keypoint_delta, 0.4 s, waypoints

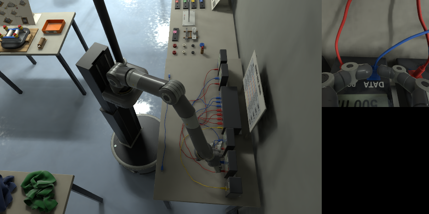R 259 1454 431, 45 89 4, 3 -6 100, 7, tips 0 -18 158, 30 126 155, 0 13 161, -30 126 155. Base. Camera 1507, -7 86 51, 100 8 0

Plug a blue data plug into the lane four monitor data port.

R499499501501501483502499515t500492500i500498502m500511499r500498502 B500500500
